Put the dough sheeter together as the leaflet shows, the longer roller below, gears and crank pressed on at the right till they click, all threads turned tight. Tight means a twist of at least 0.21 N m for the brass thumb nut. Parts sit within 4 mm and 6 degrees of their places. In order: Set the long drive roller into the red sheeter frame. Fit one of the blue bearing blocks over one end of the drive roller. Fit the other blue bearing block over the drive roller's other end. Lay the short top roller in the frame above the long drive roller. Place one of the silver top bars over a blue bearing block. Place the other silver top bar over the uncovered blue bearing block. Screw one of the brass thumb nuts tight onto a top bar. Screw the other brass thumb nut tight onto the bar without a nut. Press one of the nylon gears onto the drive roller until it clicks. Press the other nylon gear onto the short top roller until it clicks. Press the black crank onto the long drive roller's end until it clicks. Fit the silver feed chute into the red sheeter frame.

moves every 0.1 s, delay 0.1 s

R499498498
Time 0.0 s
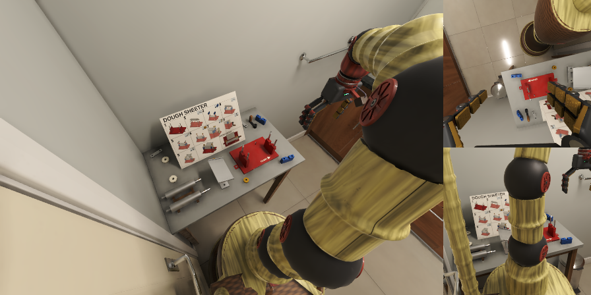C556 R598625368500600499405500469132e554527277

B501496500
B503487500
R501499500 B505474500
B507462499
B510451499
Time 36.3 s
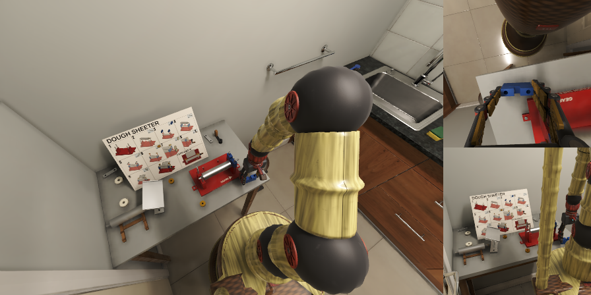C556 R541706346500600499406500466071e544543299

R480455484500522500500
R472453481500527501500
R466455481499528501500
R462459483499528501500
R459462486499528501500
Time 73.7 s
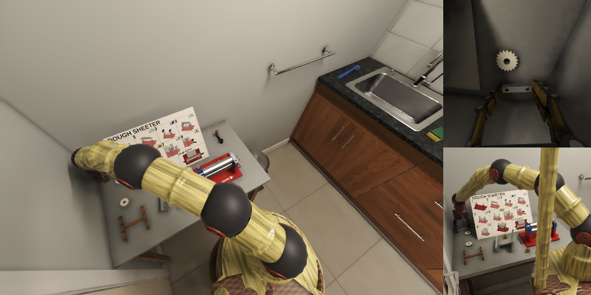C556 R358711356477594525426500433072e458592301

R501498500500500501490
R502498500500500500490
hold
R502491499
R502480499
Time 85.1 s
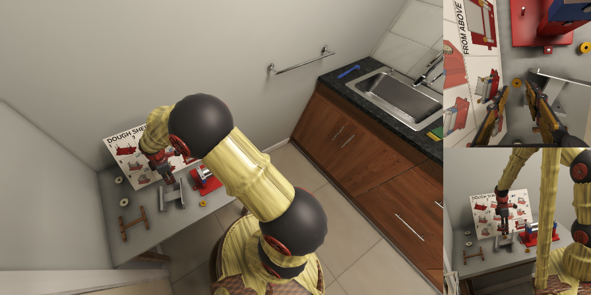C556 R441700344500600500550500413041e498554300

R503519500
R502522501
R502518500
R502511500
R501504499
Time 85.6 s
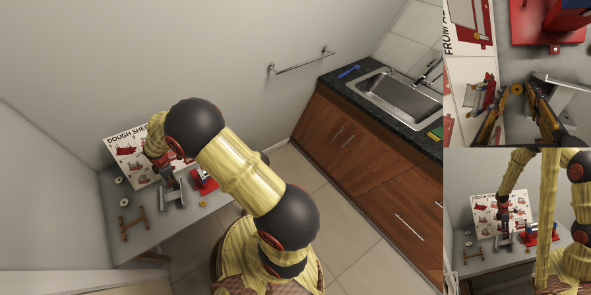C556 R441710345501600499550499413041e495559303

hold
R501498499
hold
hold
R501498500500500500460
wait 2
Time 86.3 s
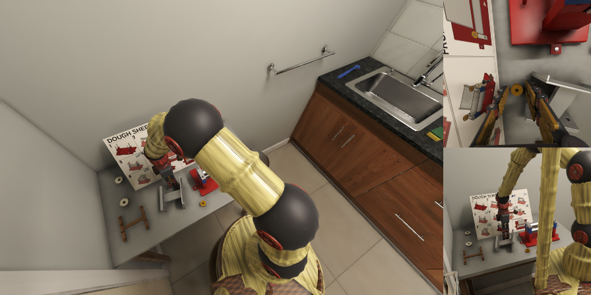C556 R441711345500600500550500413041e494560303

hold
hold
hold
hold
hold
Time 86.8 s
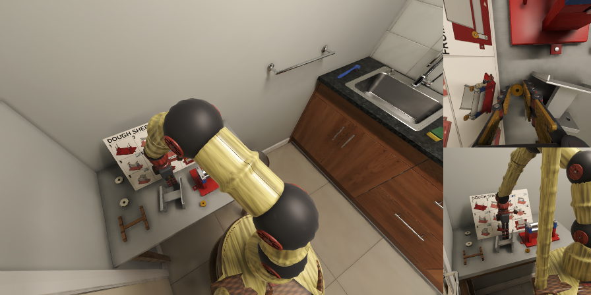C556 R441711345500600500550499413027e494560303

hold
hold
R501493500
R501483501
R502470505
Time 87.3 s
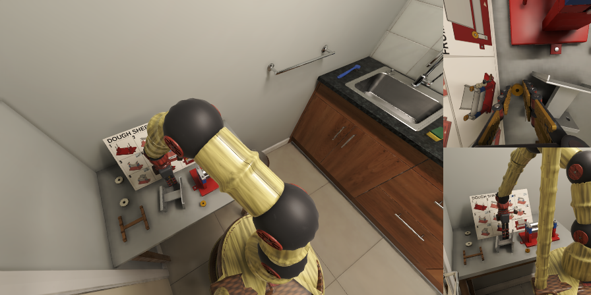C556 R441710345501600500550499413026e494560303

R504458509
R510452508
R519451503
R529455496
R536459493
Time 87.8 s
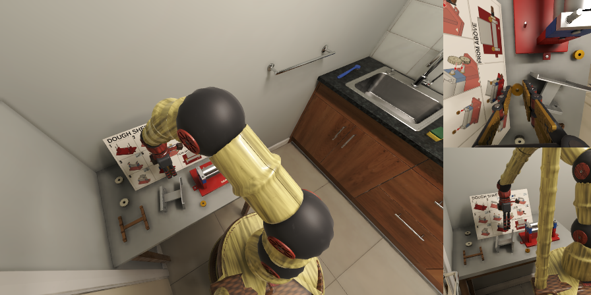C556 R445691348500600500550500413026e504549298

R541462492
R542463495
R542463499
R543465502
R540475502
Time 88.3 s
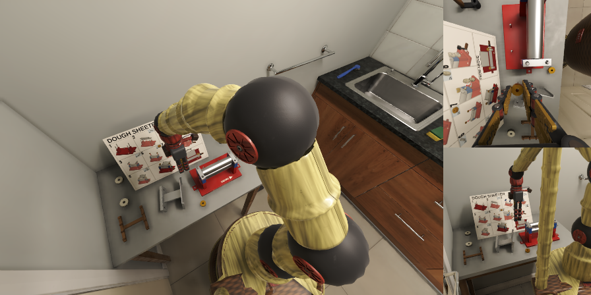C555 R464671346499600500550500413026e523538286

R535493501
R524506500500500499500
R512510500
R504506500
hold
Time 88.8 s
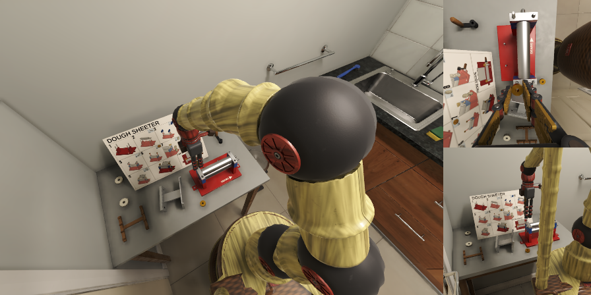C555 R477668347500600500550500413026e530535282

R502499499
hold
hold
hold
hold
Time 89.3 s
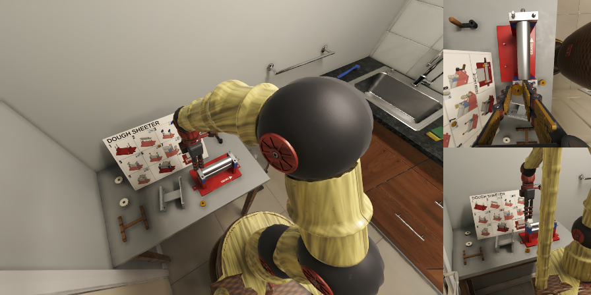C555 R478669347500600500550500413026e530535282

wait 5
R501499500
R501501501
R502503502
R502504501
R501504500500500500500
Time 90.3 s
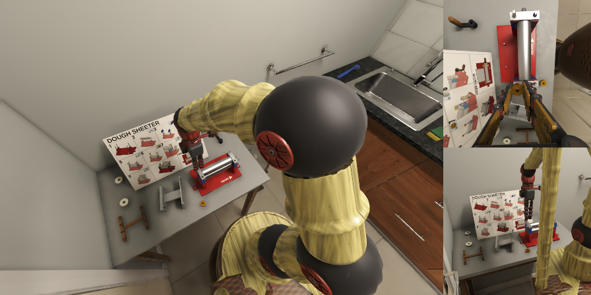C555 R478670347500600500550499413026e529536283

R501504499
R501504499
R501504499
R502505499
R502505499
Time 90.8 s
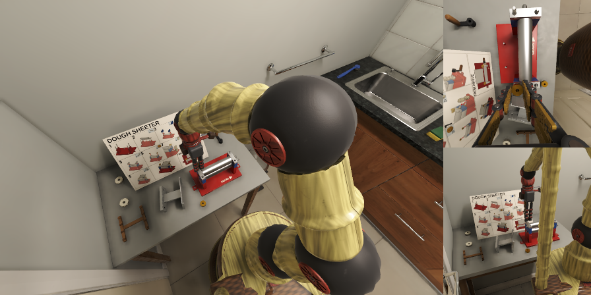C555 R478673347500600499550499413026e528536284

R502504499
hold
R501498499
hold
hold
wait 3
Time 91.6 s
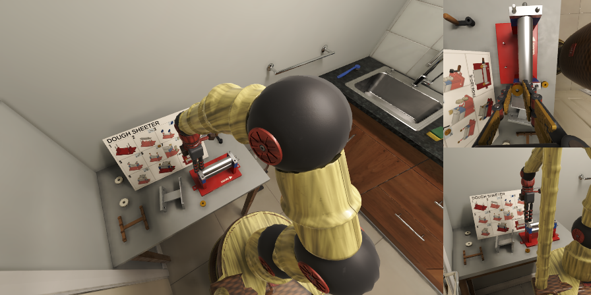C556 R478675347500600500550499413026e528537285

R501498499500522500500
R501498499500544500500
R501498500500555500500
R501498500500555500500
R501498500500556500500
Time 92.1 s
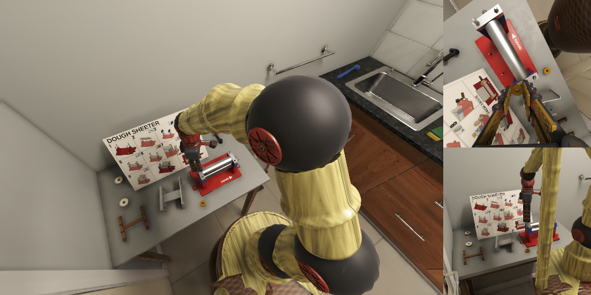C555 R478675347501600500493500400026e527537285

R501498500500556500500
R501498500500556500500
R501498500500555500500
R501498500500555501500
R501498500500556501500
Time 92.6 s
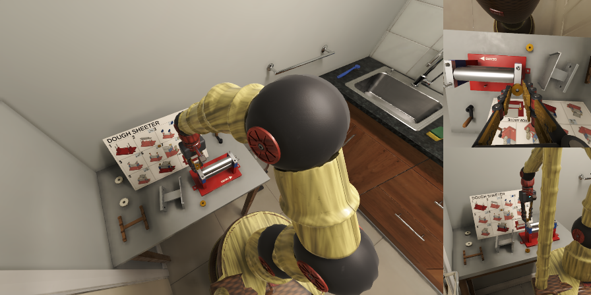C555 R478675347501600499413500451026e527537286

R501498500500556500500
R501498501500556500500
R501498501501555500500
R501498501501555500500
R501498501501556500500
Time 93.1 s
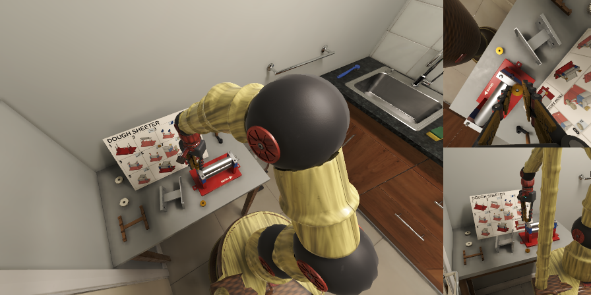C555 R478675347501600499411501545026e527537286

R502498501501556500500
R502498501501556500500
R502498501500556500500
R502498501500555500500
R502498501500555499500
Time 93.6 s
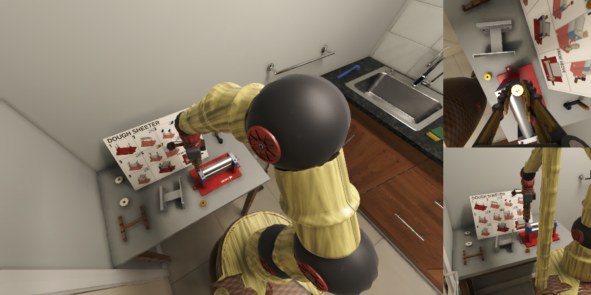C555 R478675347500600499490501599026e528537286

R502498501500555499500
R502498500500552500500
R502498500501534500500
hold
R502498500500502500500
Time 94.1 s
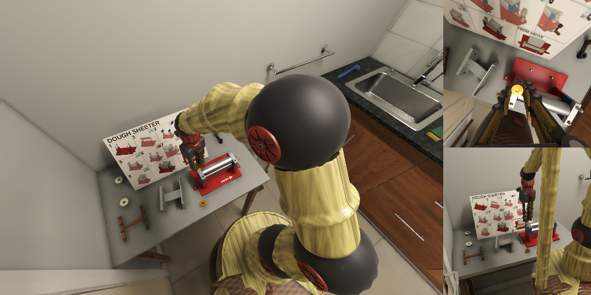C555 R478675347500600499563500577026e527537286

hold
hold
R501498499500500500500
hold
hold
hold
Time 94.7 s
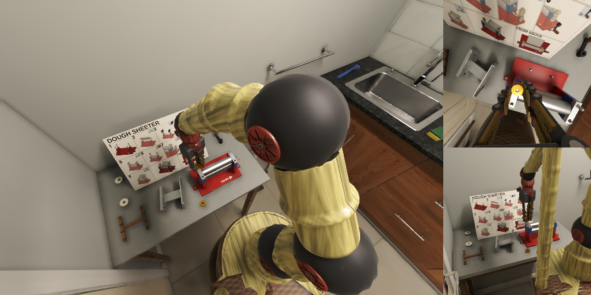C555 R477675347500600499564501577026e527537286

R501498499500500500512
hold
hold
hold
hold
R502499500
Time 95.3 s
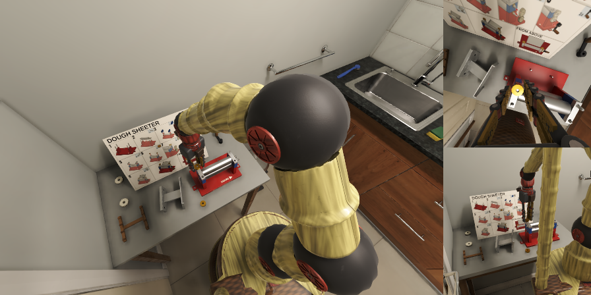C555 R477675347500600499564500577037e527537286

R502499500500498500500
R502499500500482500500
R502498500501461500500
R502498500501448500500
R502498499500445500500
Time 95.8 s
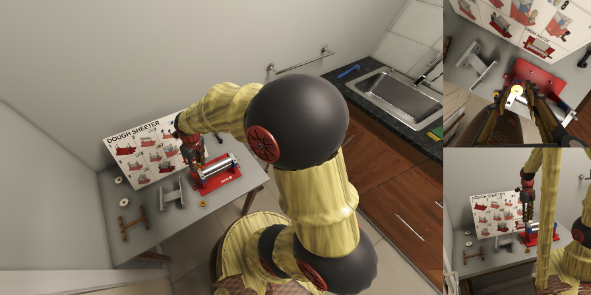C556 R478675347501600499542500591038e527537286

R502499499500445500500
R502499499500446500500
R502499499500446500500
R501498499500445500500
R501498499500445500500
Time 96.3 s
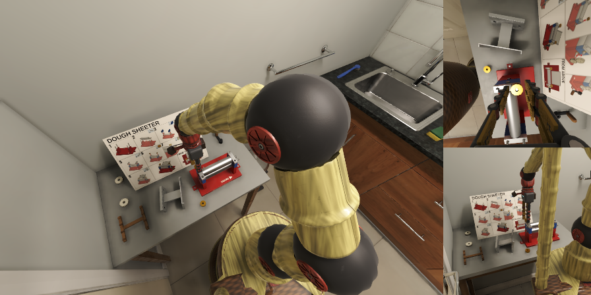C555 R478675347501600500449501586038e527537286

R501498499500445500500
R502499499499445500500
R502499500500445500500
R501498500500446500500
R501498499500446500500
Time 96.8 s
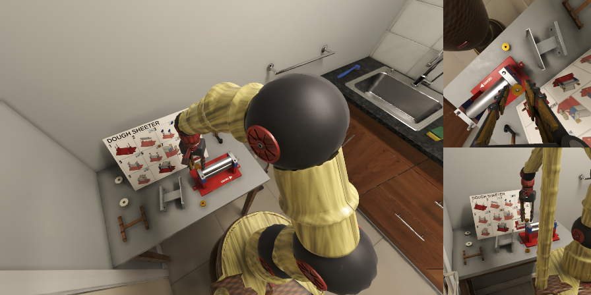C555 R478675347501600499400501505038e527537286

R501498499500445500500
R502499499500445500500
R501498500500445500500
R501498500500445500500
R501498500500445501500
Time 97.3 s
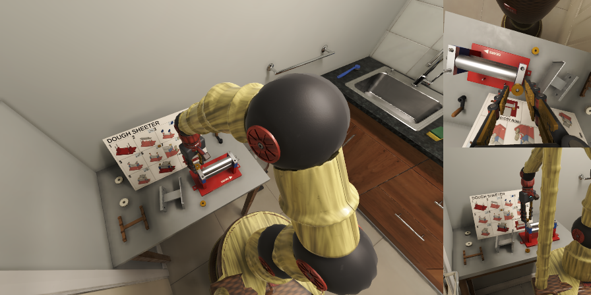C555 R478675347501600499440500420038e527537286

R502499499500445500500
R502499499500445500500
R501498499500445500500
R501498499500446501500
R501498499500446500500
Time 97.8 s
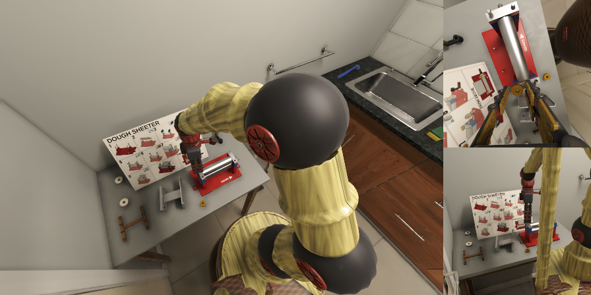C555 R478675347501600499533499405038e527537286

R502499499500445500500
R501498500500445500500
R501499500500445501500
R501498499500445501500
R502498499500445500500
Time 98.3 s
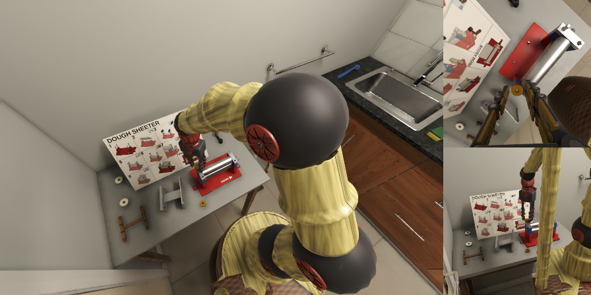C555 R478675348501600499596499474038e527537286

R502498499501447500500
R501499499500463500500
R501499499500484500500
hold
R502498499500500501500
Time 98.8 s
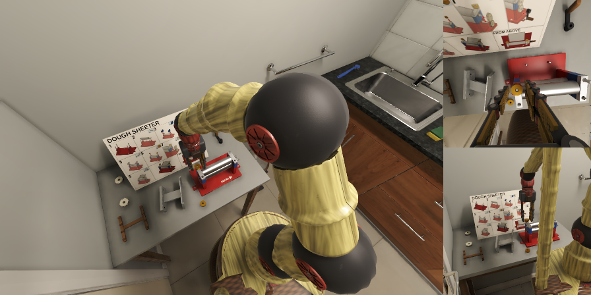C555 R478675347501600499590499544038e527537286

R502498499
hold
R501498500500500500484
hold
R501499499
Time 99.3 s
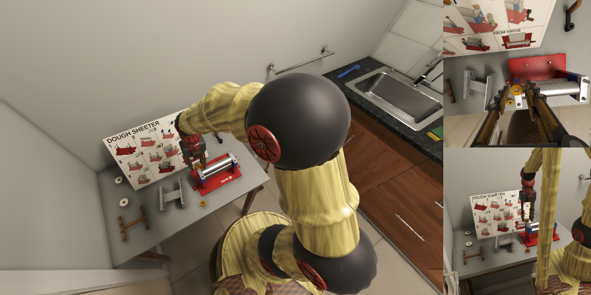C555 R478675347500600499590500544038e527536286

hold
hold
hold
hold
R502498500500500500492
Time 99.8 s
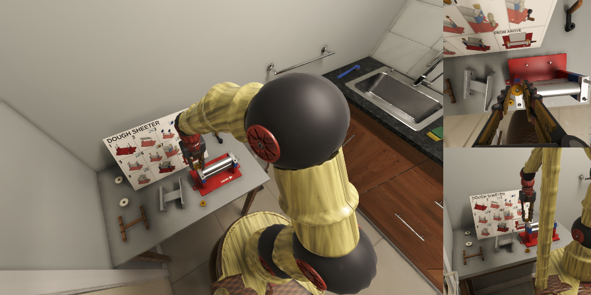C555 R478675347500600499590500544027e527536286

R502498500500502500500
R502498500500518500500
R502498500500538500500
R502498500500551500500
R502498500500555499500
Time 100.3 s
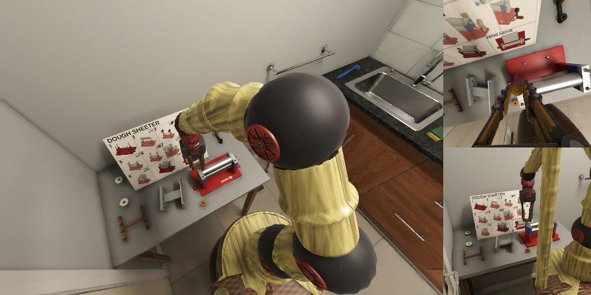C555 R478675347500600499598500521027e527537286

R502498500500556499500
R502498500500556500500
R502498500500555500500
R502498499500555500500
R502498499500555499500
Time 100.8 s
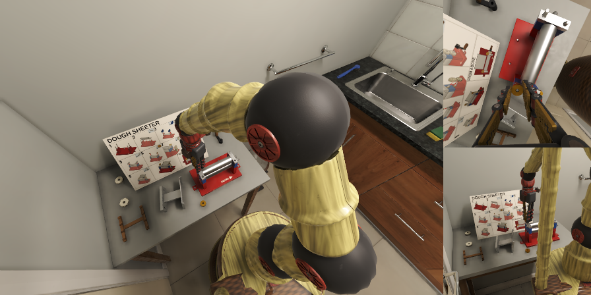C555 R478675347500600499572499431027e527536286

R502498499500555499500
R502498499500555500500
R502498500500555500500
R501498500500555500500
R501498500500555500500
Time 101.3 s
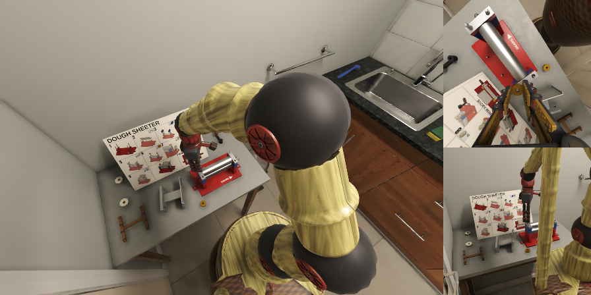C555 R478675347501600499473500404027e527536286

R501498500500555500500
R501498500500555500500
R501498500500555500500
R501498500501555500500
R501498500501555500500
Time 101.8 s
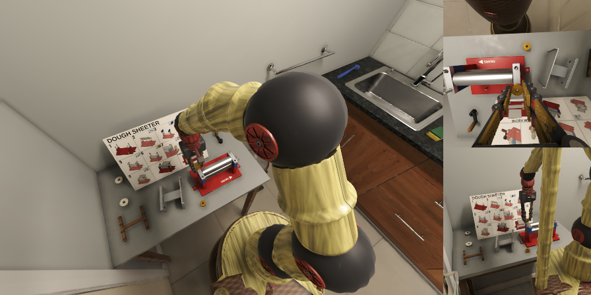C555 R478675347501600499409500459027e527537287

R501498500501555500500
R501498500500555500504
R501498500500555500500
R501498500501555500500
R501498500501555500500
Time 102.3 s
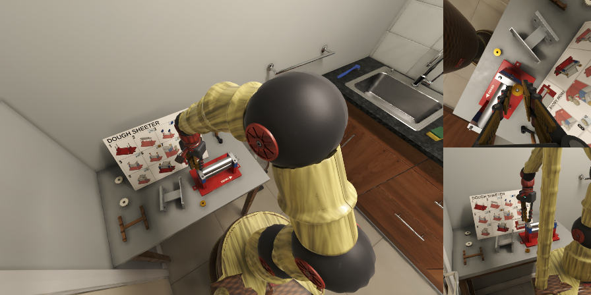C555 R478675347501600499415501553027e527536287

R501498500500555500500
R501498501500555500500
R501498501501555500500
R502498501501555500500
R502498501501555500500
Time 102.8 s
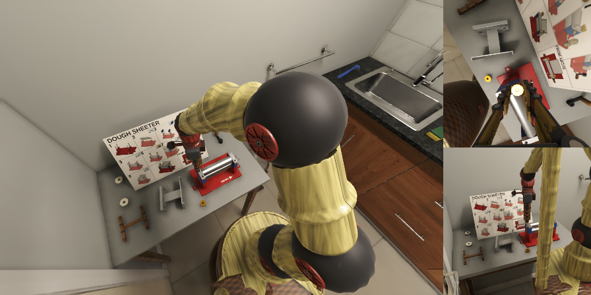C555 R478675347501600499506501600027e527536287

R502498501500553500500
R502498501500537500500
R502498500501517500500
hold
hold
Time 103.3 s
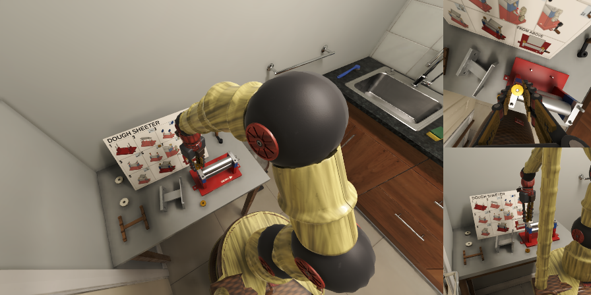C555 R478675347500600499564501577027e527536287

R501498499500500500500
hold
hold
hold
R502498499500500500511
hold
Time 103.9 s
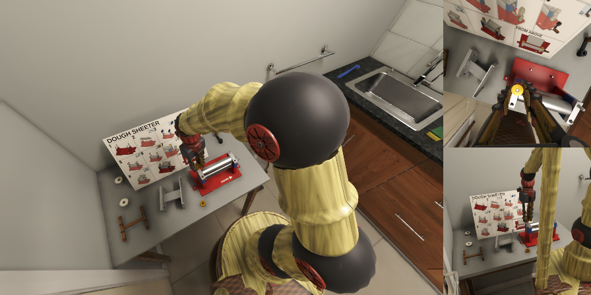C555 R478676347500600499564501577027e527536286

hold
hold
hold
hold
hold
R501499500500485500500
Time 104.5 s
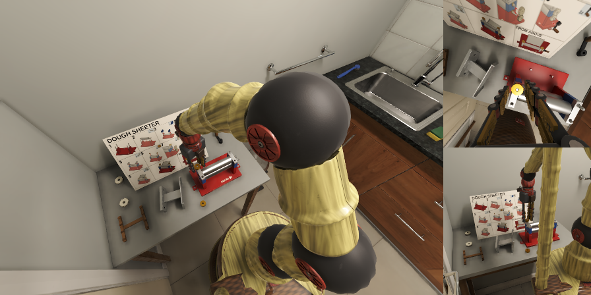C555 R478675347500600499564501576038e527536286

R501499501500464500500
R502498501501450500500
R502498500501446500500
R502498499500445500500
R501499499500445500500
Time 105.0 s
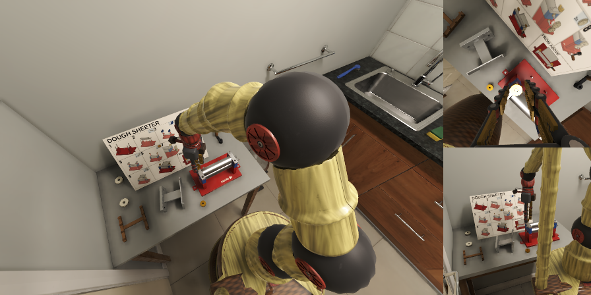C556 R478675347500600500509500600038e527536286

R501499499500445500500
R501499499500445500500
R502498499500445500500
R502498499500445500500
R502498499500446500500
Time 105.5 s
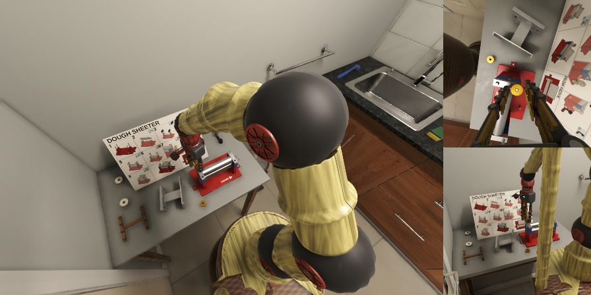C556 R478676347501600500416501555038e527536286

R501498500500446500500
R501498500500445500500
R501499500500445500500
R501499499500445500500
R501499499500445500500
